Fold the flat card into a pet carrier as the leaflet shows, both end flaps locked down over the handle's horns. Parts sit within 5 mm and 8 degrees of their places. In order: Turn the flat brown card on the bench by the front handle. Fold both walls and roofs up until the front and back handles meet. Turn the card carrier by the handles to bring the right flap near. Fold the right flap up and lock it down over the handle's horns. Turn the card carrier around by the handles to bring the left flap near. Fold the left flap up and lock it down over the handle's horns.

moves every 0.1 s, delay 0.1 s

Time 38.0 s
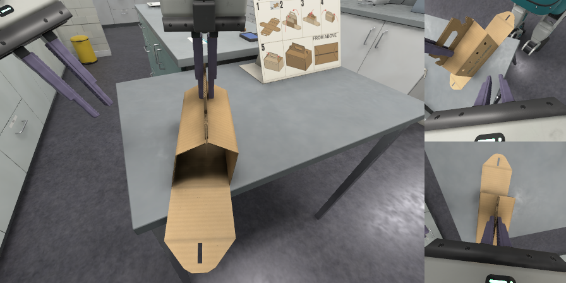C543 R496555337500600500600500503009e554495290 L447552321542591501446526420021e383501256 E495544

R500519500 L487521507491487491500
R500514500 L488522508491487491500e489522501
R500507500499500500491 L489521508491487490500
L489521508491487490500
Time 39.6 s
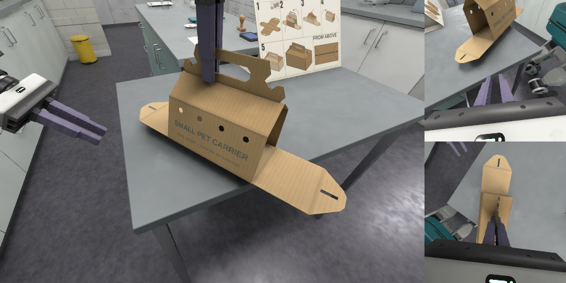C543 R498542332500600500551500586004e558493289 L433577330574567501502500400021e372528255 E495544

R500500500500452500500
R500500500500470500500
hold
R499500500500499500500
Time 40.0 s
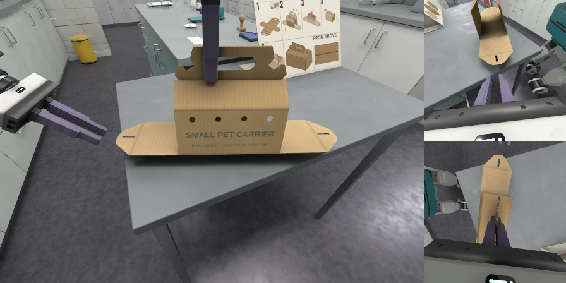C544 R499542332500600500498500600004e558496291 L433577330574567501502500400021e372528255 E495544

hold
L502501499
L508506497
L515511494
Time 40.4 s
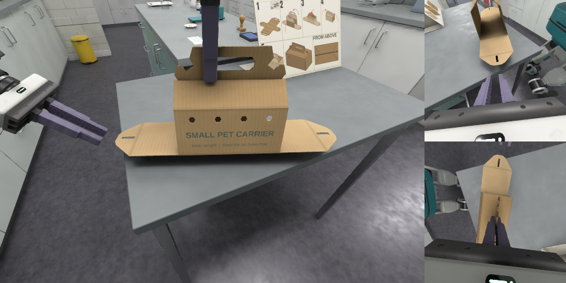C544 R498542332500600500498500600004e558496291 L434579330574567501502500400021e371528255 E495544

L520512494
L522509496
L524504498
R500502500 L523501499
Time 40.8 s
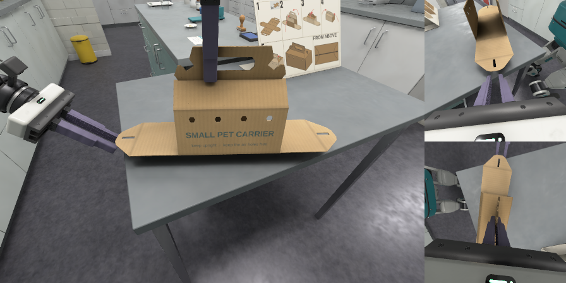C544 R498542332500600500498500600004e558496291 L443582328574567501502500400021e371529255 E495544

R500512499 L514501499
R500523500e509505503 L505499500
R500528500 L503492500
R501528500 L503484500e501491499
